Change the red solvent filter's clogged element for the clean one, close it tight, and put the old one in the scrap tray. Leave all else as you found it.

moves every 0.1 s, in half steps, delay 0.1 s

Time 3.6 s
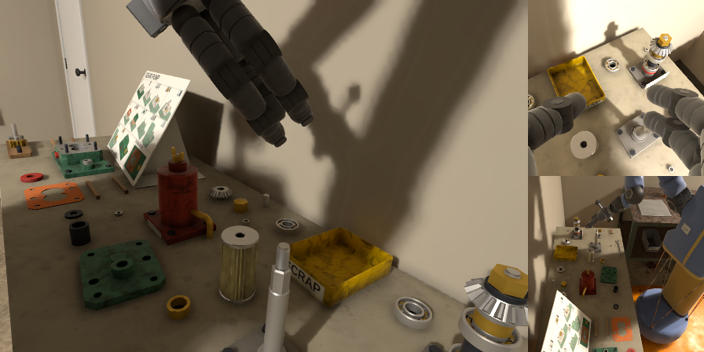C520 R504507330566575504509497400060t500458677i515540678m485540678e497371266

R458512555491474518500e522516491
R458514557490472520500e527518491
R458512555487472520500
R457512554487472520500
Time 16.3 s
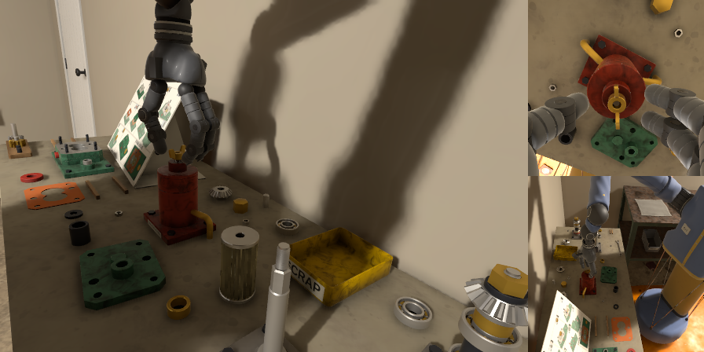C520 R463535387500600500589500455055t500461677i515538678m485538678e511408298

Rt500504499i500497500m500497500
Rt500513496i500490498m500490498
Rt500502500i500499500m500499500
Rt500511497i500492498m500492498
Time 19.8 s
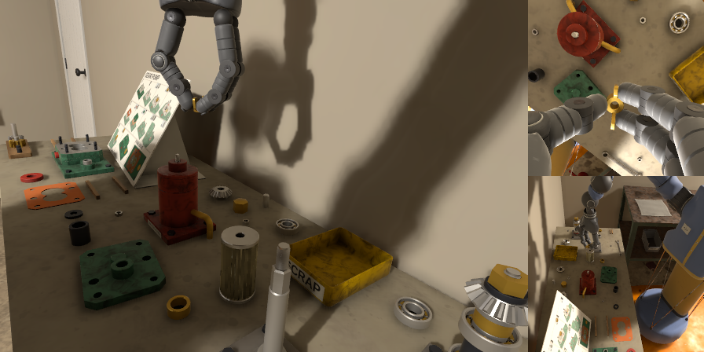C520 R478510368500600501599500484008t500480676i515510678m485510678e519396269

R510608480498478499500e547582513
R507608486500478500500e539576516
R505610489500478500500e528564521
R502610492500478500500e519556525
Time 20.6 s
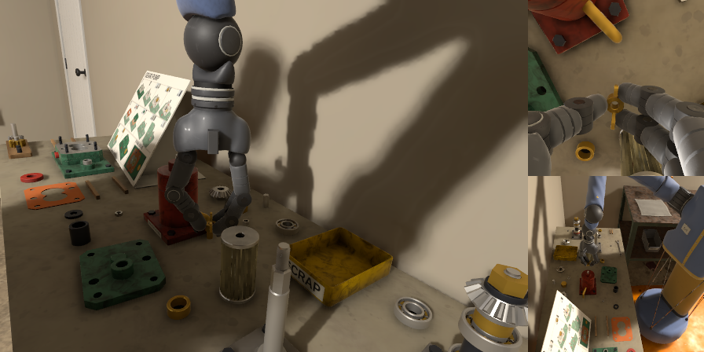C520 R483559361500600500598500519008t500480676i515510678m485510678e530422278

R498534499e518546500
Re508520497
hold
R496500498
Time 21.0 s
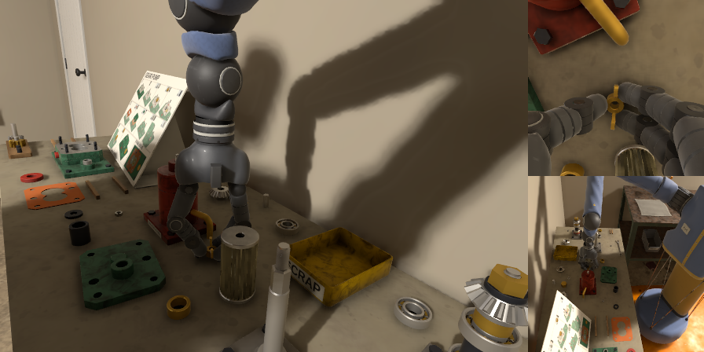C520 R484568361500600500597500524008t500480676i515510678m485510678e533431279

hold
R498504499
R497508501
R496510500
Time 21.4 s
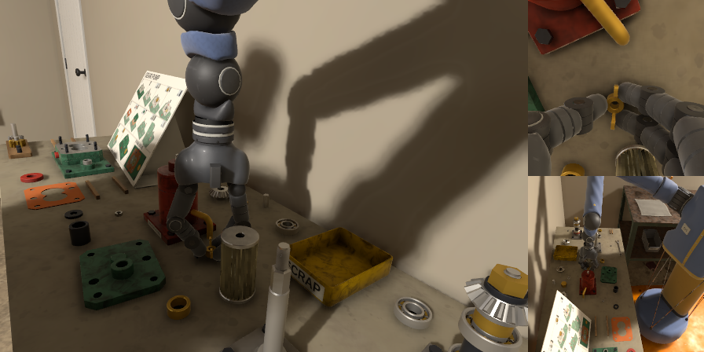C520 R483568361500600500597500524008t500480676i515510678m485510678e534431279

R496508498
R498500499
hold
R498500499
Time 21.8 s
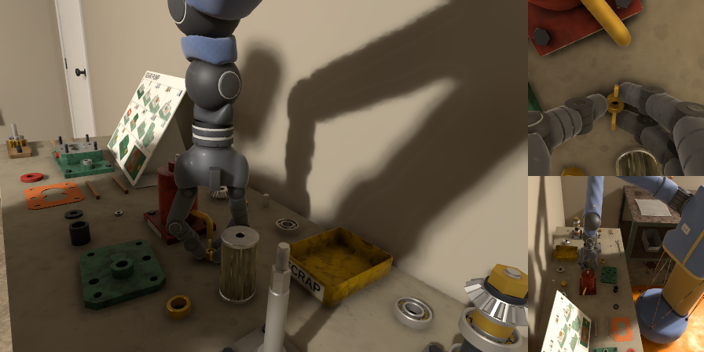C520 R483569361499600500597500524008t500480676i515510678m485510678e534432280

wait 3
Ri500498499
R498498499t500501500i500499500m500499500
Rt500499500i500501500m500501500
Rt500498500i500502500m500502500
R496500498t500497500i500503500m500503500
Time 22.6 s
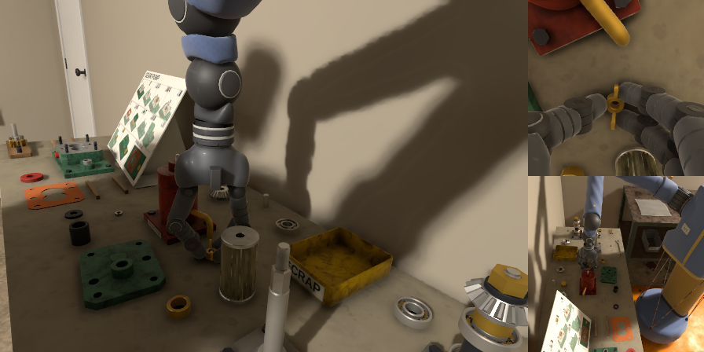C520 R483569361500600500597500524010t500479676i515511678m485511678e534432280

Rt500496500i500504500m500504500
Rt500495500i500511500m500511500
Rt500498500m500510500
R498496499
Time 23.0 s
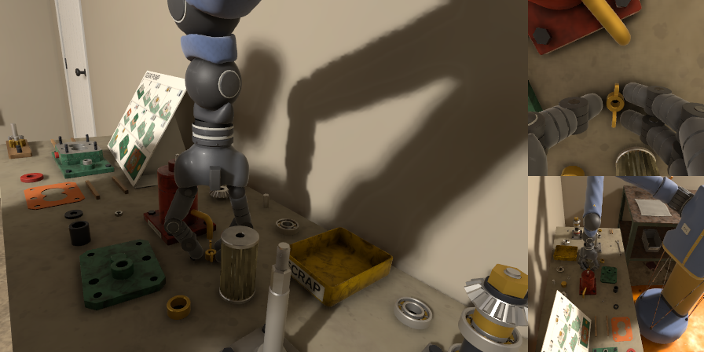C520 R483569361500600500597500524019t500475676i515516678m485516678e534432280

R498472499501502498500t500493500i500511500m500512500
R494444499503504499500t500484500i500518500m500518500
R476428503512514499500t500477500i500524500m500524500
R460426509521522499500t500479500i500522500m500522500
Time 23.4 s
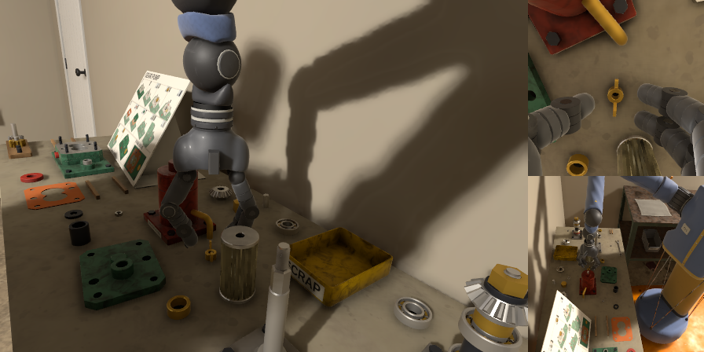C520 R483563361500600501597500522042t500467677i515531678m485531678e534429277

R449432517523526498500t500487500e500472473
R443438529525528499500e491470491
R442446540525528499500
R445450551525528499500
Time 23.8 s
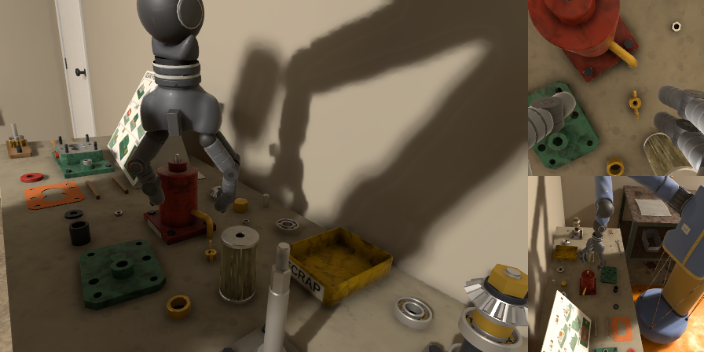C520 R472546367503598520600497500083t500446677i515552678m485552678e533422272

R457458559525528499500
R466466568525526499500
R476494564523526498500
R485522555521522497500e488516541
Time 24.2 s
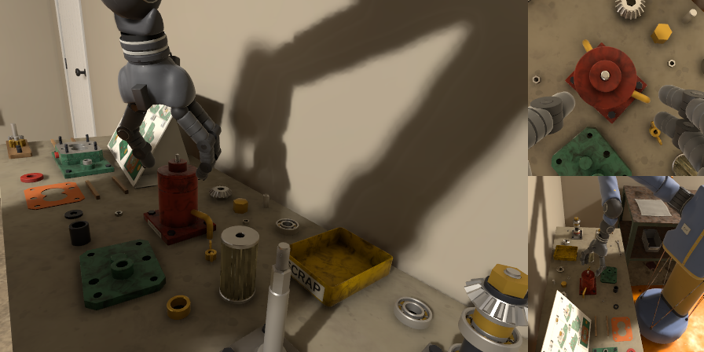C520 R464538381509593536598498480084t500446677i515552678m485552678e528419279

R493542532514514498500e496524529
R498544508e506530514
R497530496e507518504
hold
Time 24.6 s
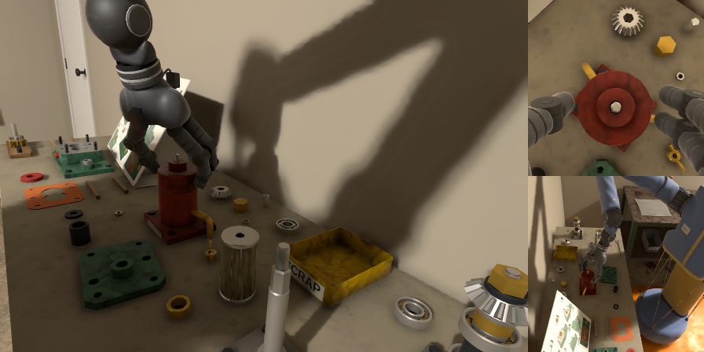C520 R463545387513590542596499471084t500446677i515552678m485552678e526423287

R496502498
hold
Rt500504500i500496500m500496500
Rt500505500i500495500m500495500
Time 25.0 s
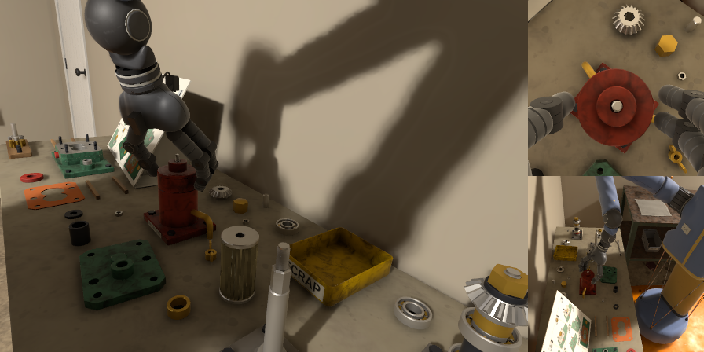C520 R463546386513590542596499471084t500446677i515552678m485552678e526423288

Rt500505500i500495500m500495500
Rt500505500i500495500m500495500
Rt500505500i500495500m500495500
Rt500499500i500495500m500495500
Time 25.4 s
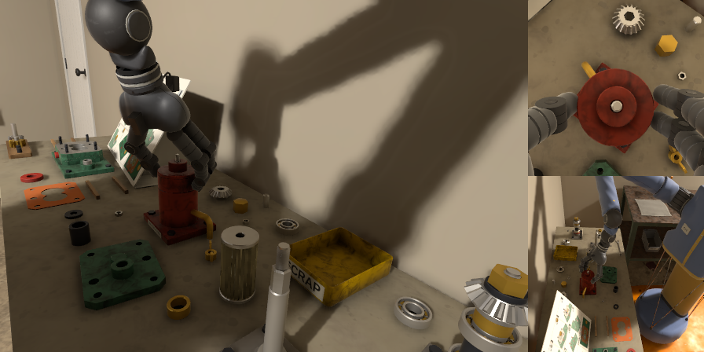C520 R463546386513590542596499471072t500452677i515546678m485546678e526423288

Ri500495500m500495500
Ri500499500m500501500
Rt500507500i500498500m500498500
Rt500512498i500496499m500495499
Rt500515498i500492499m500491499
Rt500512498
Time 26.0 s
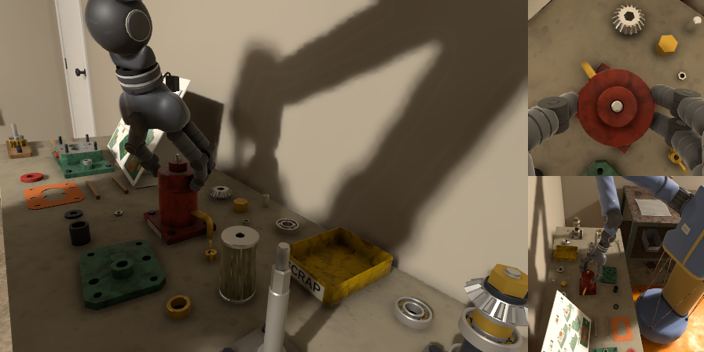C520 R463546386513590542596499471067t500454677i515543678m485543678e526423288

Rt500513498i500490498m500489498
hold
Ri500491499
Rm500490499
hold
hold
R498498499
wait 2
R496470498
R496442498
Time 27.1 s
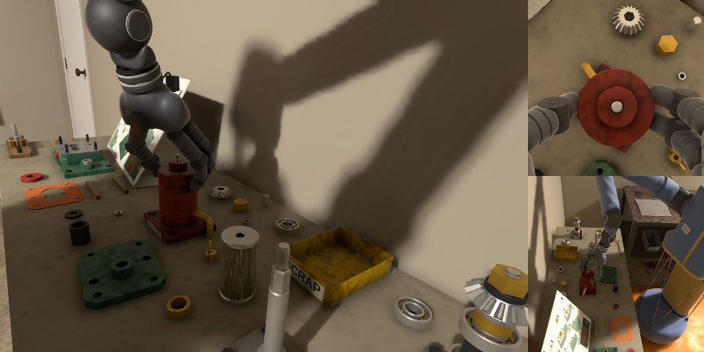C520 R463546386513590542596499471066t500454676i515542678m485543678e526423288

R496426498
R496426500502500501500
R493428514504496500500e496466473
R484440532508490497500e493474487
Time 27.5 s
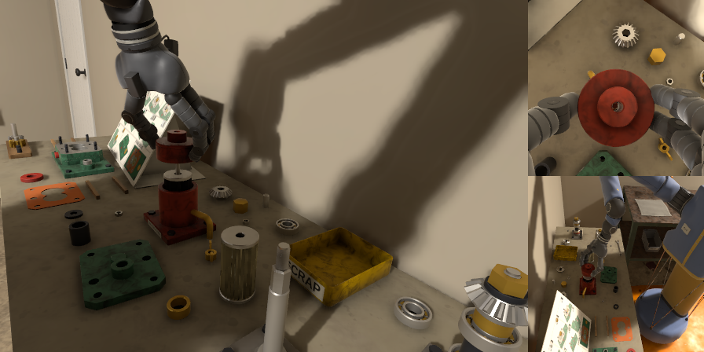C520 R463532386513590543596500471066t500454676i515542678m485543678e525416283

R472474560508482497500e488498519
R465512583505478498500e486520545
R462540593504478500500
R462552588504478500500
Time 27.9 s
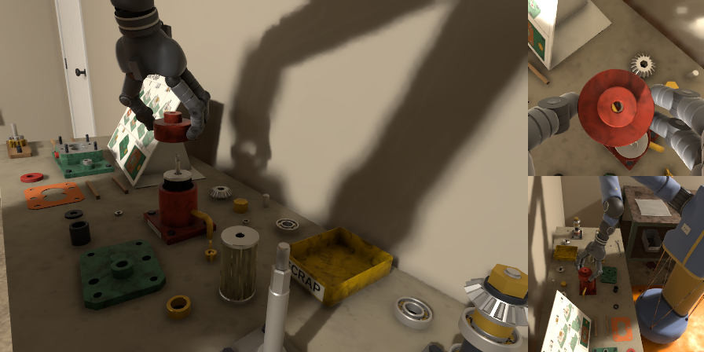C520 R458526399509587548598500482066t500454676i515542678m485543678e522414287

R465566577506476501500
R471578566506476501500
R475592553504476500500e502568541
R482600540500476500500e498566539
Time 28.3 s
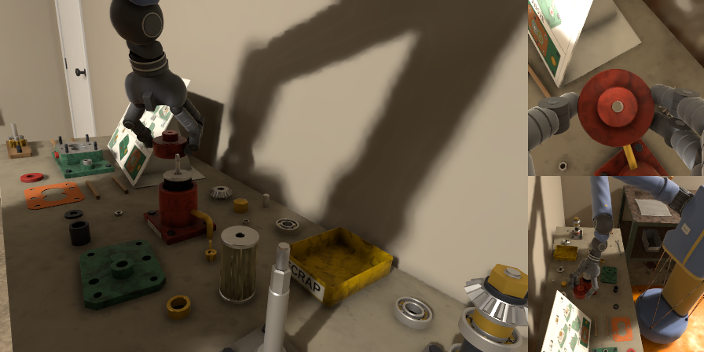C520 R450542418499586551600500501066t500454676i515542678m485543678e520426299

R487600525492478498500e493562539
R493596514487480498500e490554537
R495578504491488500500e494542526
R498554499496494500500
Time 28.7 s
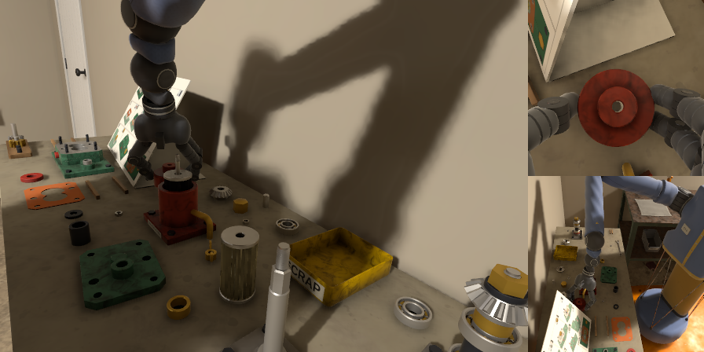C520 R448563423493589545599499517066t500454676i515542678m485543678e517438309

R497526496
R498506499
hold
hold
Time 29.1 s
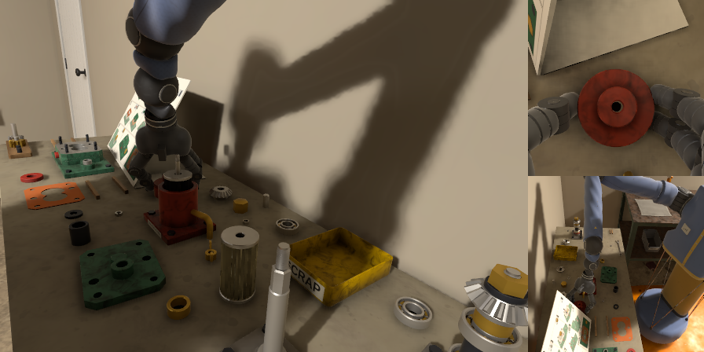C520 R448568423493590544598499518066t500454676i515542678m485543678e516441311

Rt500507499i500495499m500495499
Rt500499500i500500501m500500501
Rt500499500i500502500m500502500
Rt500498500i500503500m500503500
Rt500497500i500504500m500505500
Rt500495500i500506500m500507500
Rm500508501
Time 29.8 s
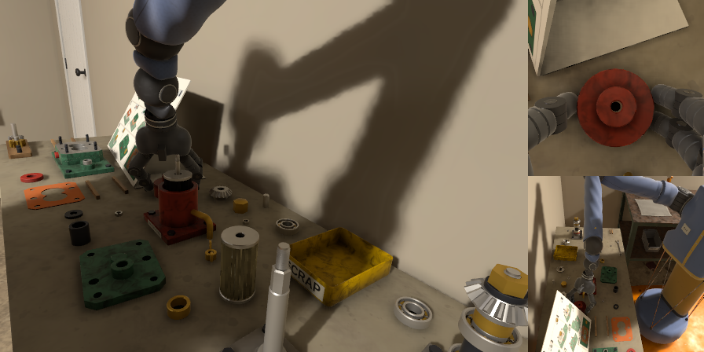C520 R448568423493590544598499518072t500451676i515545678m485544678e516441311

Rt500499500m500508501
R499490497m500507501
R499462497m500506500
R503434495502504501500m500501500
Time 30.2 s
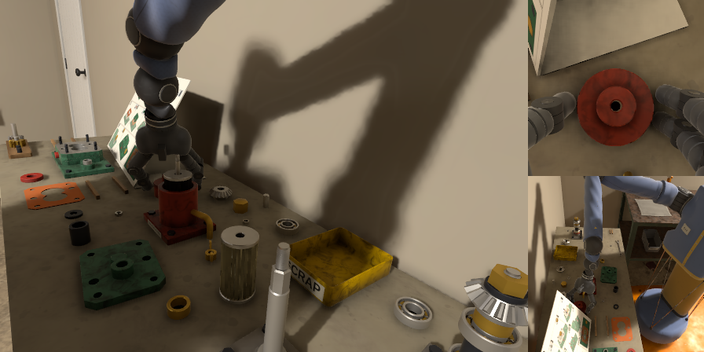C520 R448567423493590544598499518081t500447677i515550678m485552678e516441311

R512418486506512501500m500498500
R526420471510518503500m500497500
R542430452511524501500e537464431
R551442436507528499500e534462430
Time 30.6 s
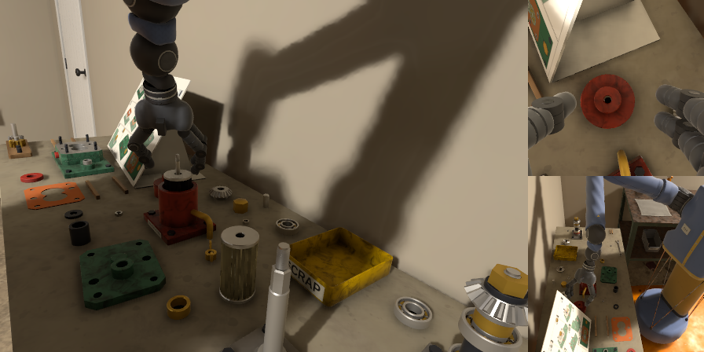C520 R451551420495588548599500510081t500448677i515550678m485552678e520433302

R545450424503528499500e526464435
R535458414496528500500e518462442
R521466405488528501500e507458456
R506486409484528501500
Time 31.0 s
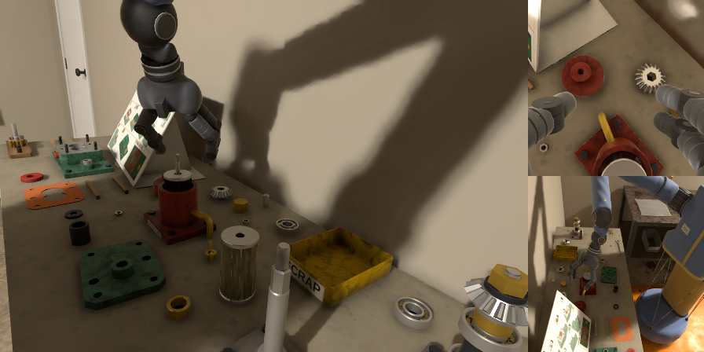C520 R462539404505586551599501490080t500448677i515550678m485551678e526425288

R497514422481526502500
R494538445481520502500
R495550475
R495544493
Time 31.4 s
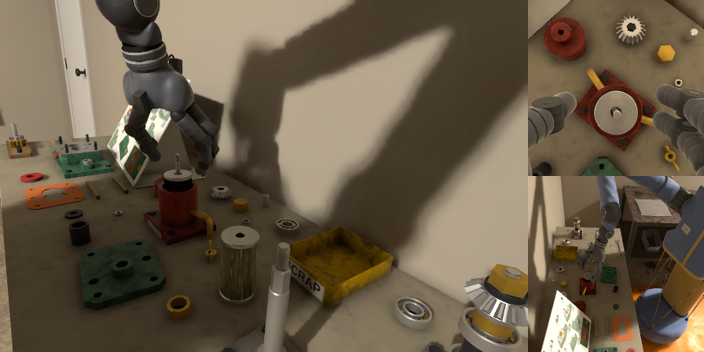C520 R463539389511591541596501473080t500448677i515550678m485551678e526420286

R496524498
R496504498
hold
hold
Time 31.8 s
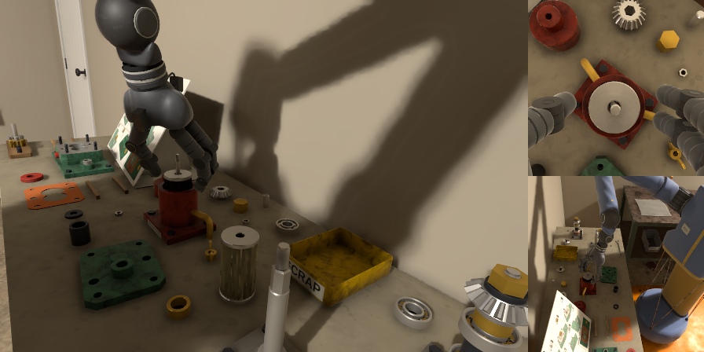C520 R463546387512592537596500471080t500448677i515550678m485551678e526423288

hold
hold
R496502500
R496502500
hold
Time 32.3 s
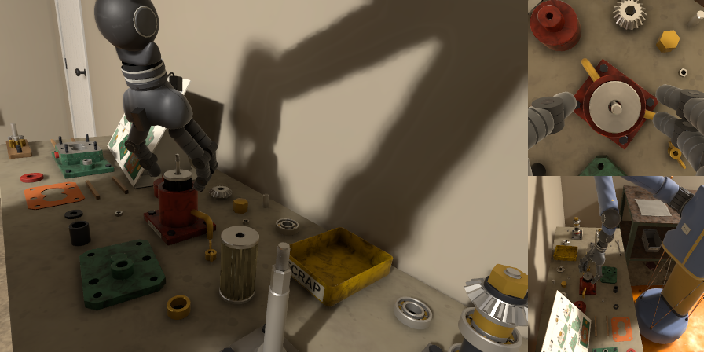C520 R463546387512592537596500471080t500448677i515550678m485551678e525423289

hold
Rt500505500i500495500m500495500
hold
Rt500505500i500495500m500495500
Rt500505500i500495500m500495500
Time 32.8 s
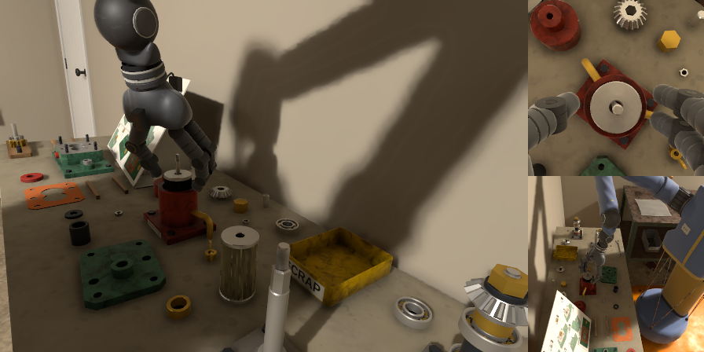C520 R463547387512592537596500471074t500451677i515547678m485548678e525423289

Rt500505500i500495500m500495500
Rt500505500i500495500m500495500
Rt500505500i500495500m500495500
Rt500505500i500495500m500495500
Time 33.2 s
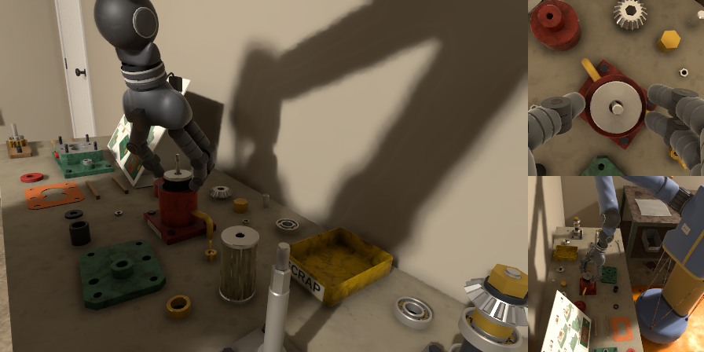C520 R463547387512592537596500471061t500458677i515541678m485542678e525423289

Rt500505500i500494500m500495500
Rt500505500i500494500m500495500
Rt500505500i500494500m500494500
Rt500505500i500494500m500494500
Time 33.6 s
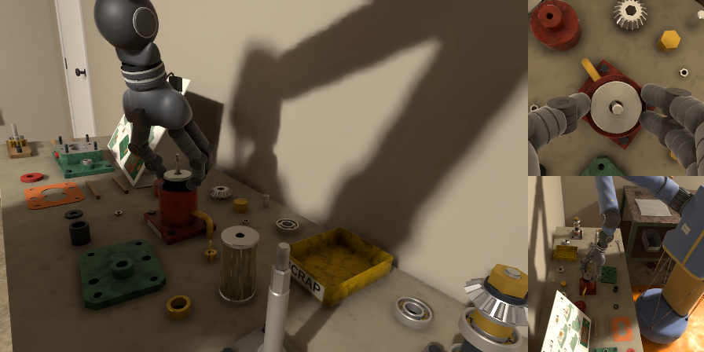C520 R462547387512592537596500471049t500464677i515534678m485536678e525423289

Rt500505500i500494500m500494500
Rt500501499i500498499m500498499
Rt500505498i500496498m500495498
Rt500509498i500494498m500493498
Rt500511497i500493498m500491498
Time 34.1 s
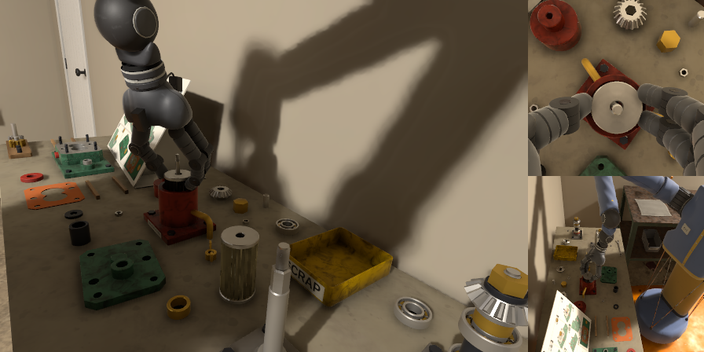C520 R463547387512592537596500471045t500465676i515531678m485534678e525423289

Rt500510498i500492498
hold
hold
R498472499e497480487
R498440499
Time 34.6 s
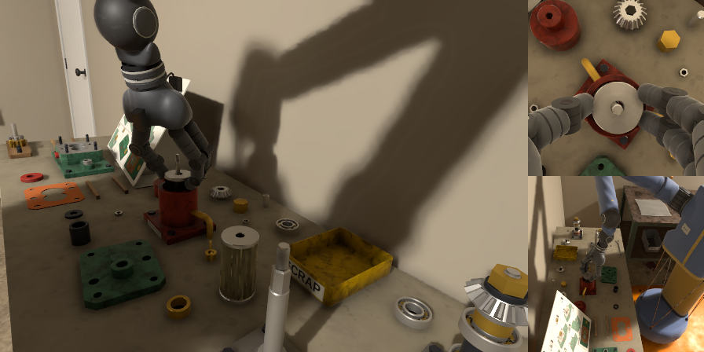C520 R463547387512592537596500471043t500467676i515531678m485534678e525423289

R496420498
R496420498
R498418499e493458470
R498418499e491456469
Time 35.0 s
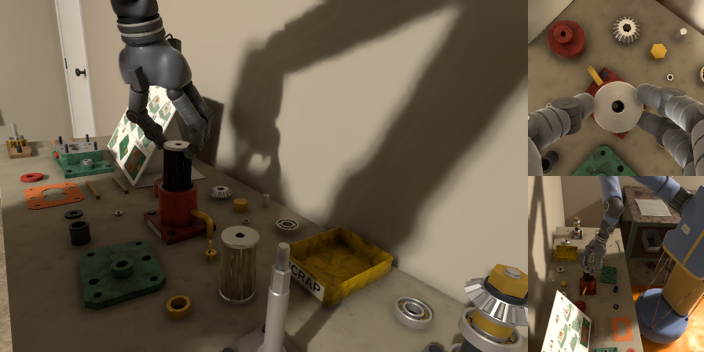C520 R463530387512592537596500471041t500467676i515529677m485533678e524415284

R496418498e493460470
R499420497500502500500e496464469
R522436487507506499500e509478451
R550458476513510496500
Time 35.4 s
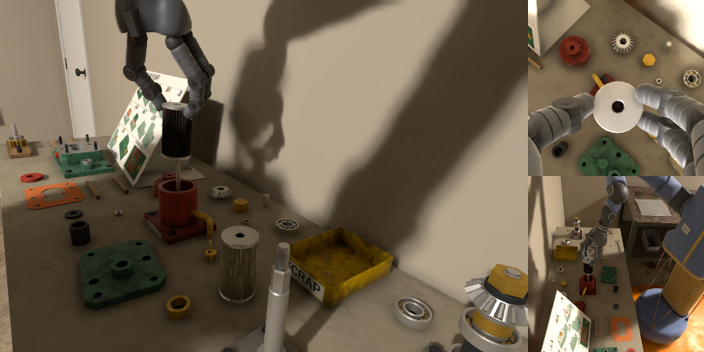C520 R463514387512592538596500471041t500467676i515529677m485533678e522405278

R574490466513514496500t500510498i500497500m500489498
R586514463509516496500
R589532462504516497500e542536439
R588536464501516498500e537534440
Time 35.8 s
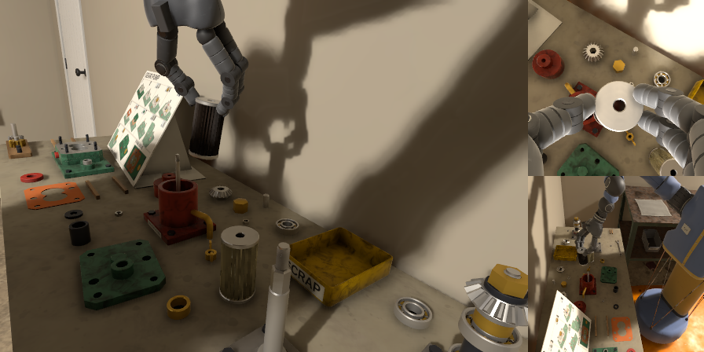C520 R481511379519588544592500461039t500469676i515526677m485534679e529408263

R586536463501516498500e536538442
R587538461501516498500e536542442
R589540462501516498500e534544443
R587542461501516498500e530546446
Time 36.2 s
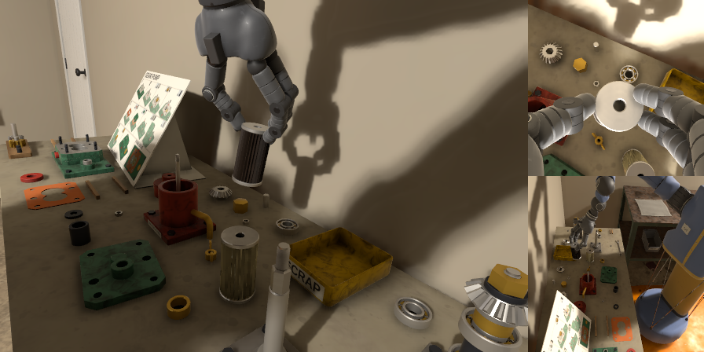C520 R500519372524588542587500450039t500469676i515527677m485534679e537416251

R586542463501516498500e527544447
R584540462498516499500e524542449
R586540463495516502500e521540455
R585538465493516505500e515532461
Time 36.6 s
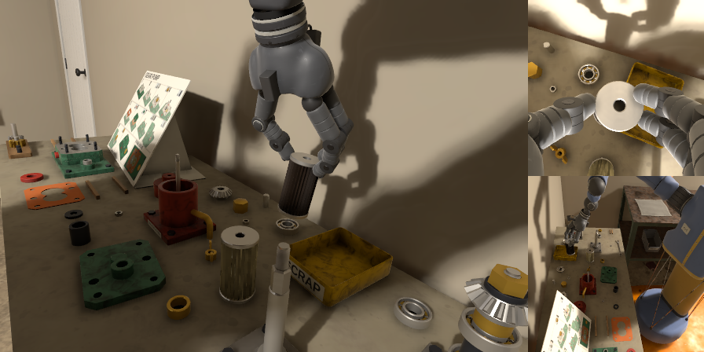C520 R517527365528588539581500442039t500469676i515527678m485534679e543425240

R572532469489514508500
R555526476489510508500
R529514488493506505500
hold
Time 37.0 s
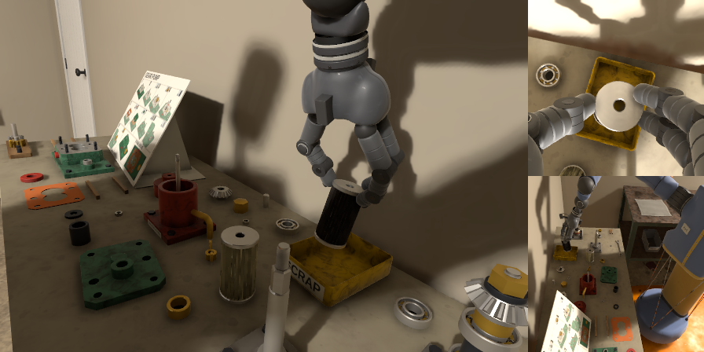C520 R535535358526592530575500433039t500469676i515527678m485534679e545430234

hold
hold
R498498499
hold
R498498499
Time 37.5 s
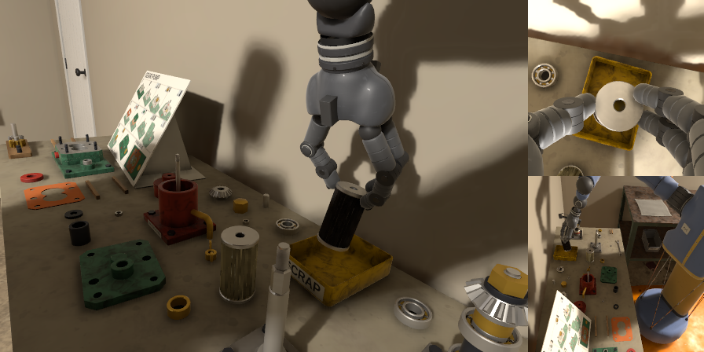C520 R535535358526592529574500433039t500469676i515527678m485534679e546431234

R498498499
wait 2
R496528498
R496558498e512542508
R498568499m500487497e515554505
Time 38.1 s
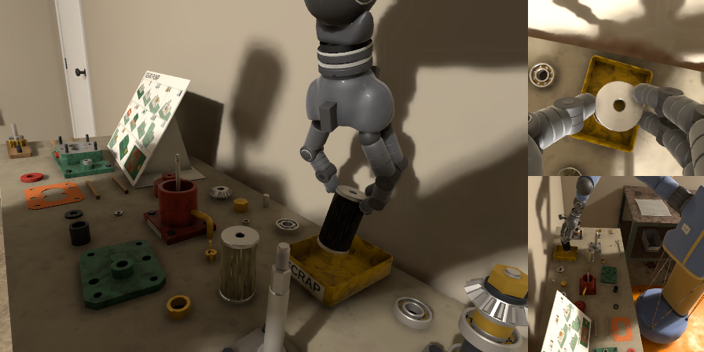C520 R535539357526592529574500433039t500469676i515527678m485534679e546432234

R498556499e513546502
R496532498
hold
Ri500495499m500490498
